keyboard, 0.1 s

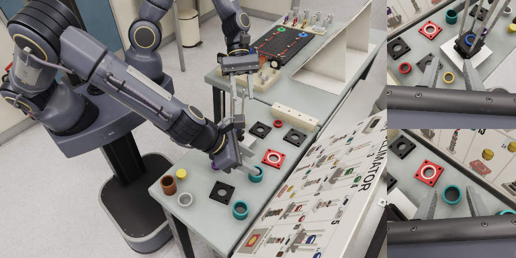R 100 557 403, 70 72 2, 3 0 -100, 48. L 103 510 618, 2 65 -76, -100 0 -3, 38. Base. Camera 630, -7 72 69, 100 9 0

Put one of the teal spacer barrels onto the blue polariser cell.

R> f4
